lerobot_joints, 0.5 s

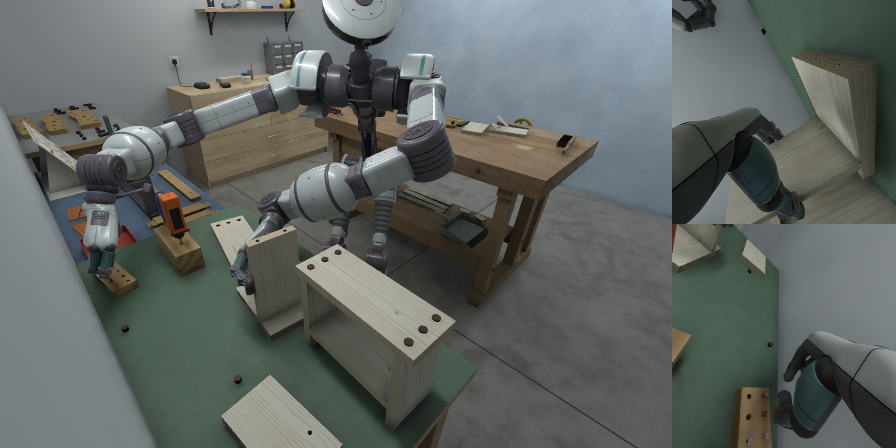R joints 88 57 -56 79 72 -55 -24, 879 -470 84, 16 -22 -96, 81 59 0, 7, tips 24 39 134, 26 78 136, 9 54 93. L joints 115 10 -117 97 1 -102 29, 814 -31 124, 62 78 -4, -78 62 1, 106, tips 21 1 154, 29 -126 155, 5 -125 155. Torso joints 421. Base. Camera 1363 277 646, -81 -24 -53, -28 96 0
{"right_j1.pos": 88.5, "right_j2.pos": 57.3, "right_j3.pos": -55.9, "right_j4.pos": 79.5, "right_j5.pos": 72.4, "right_j6.pos": -55.2, "right_j7.pos": -24.3, "right_grip.pos": 6, "right_thumb_x.pos": 24.3, "right_thumb_y.pos": 39.0, "right_thumb_z.pos": 133.5, "right_index_x.pos": 26.1, "right_index_y.pos": 77.9, "right_index_z.pos": 135.8, "right_middle_x.pos": 8.8, "right_middle_y.pos": 54.1, "right_middle_z.pos": 93.0, "left_j1.pos": 115.1, "left_j2.pos": 9.7, "left_j3.pos": -116.7, "left_j4.pos": 97.0, "left_j5.pos": 1.2, "left_j6.pos": -101.9, "left_j7.pos": 28.7, "left_grip.pos": 89, "left_thumb_x.pos": 20.9, "left_thumb_y.pos": 0.9, "left_thumb_z.pos": 153.9, "left_index_x.pos": 29.1, "left_index_y.pos": -126.1, "left_index_z.pos": 154.6, "left_middle_x.pos": 5.2, "left_middle_y.pos": -125.0, "left_middle_z.pos": 155.2, "t1.pos": 421.0, "forward.pos": 0.0, "left.pos": 0.0, "turn_left.pos": 0.0}

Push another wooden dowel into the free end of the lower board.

{"right_j1.pos": 87.0, "right_j2.pos": 57.1, "right_j3.pos": -57.6, "right_j4.pos": 78.7, "right_j5.pos": 71.4, "right_j6.pos": -52.0, "right_j7.pos": -23.5, "right_grip.pos": 6, "right_thumb_x.pos": 24.4, "right_thumb_y.pos": 39.0, "right_thumb_z.pos": 133.6, "right_index_x.pos": 26.2, "right_index_y.pos": 77.7, "right_index_z.pos": 135.7, "right_middle_x.pos": 8.8, "right_middle_y.pos": 54.2, "right_middle_z.pos": 93.2, "left_j1.pos": 115.0, "left_j2.pos": 9.6, "left_j3.pos": -116.7, "left_j4.pos": 96.8, "left_j5.pos": 1.4, "left_j6.pos": -101.8, "left_j7.pos": 28.5, "left_grip.pos": 77, "left_thumb_x.pos": 22.8, "left_thumb_y.pos": -41.9, "left_thumb_z.pos": 151.9, "left_index_x.pos": 28.1, "left_index_y.pos": -101.6, "left_index_z.pos": 158.8, "left_middle_x.pos": 6.3, "left_middle_y.pos": -106.3, "left_middle_z.pos": 155.2, "t1.pos": 421.2, "forward.pos": 0.1, "left.pos": 0.1, "turn_left.pos": 0.0}
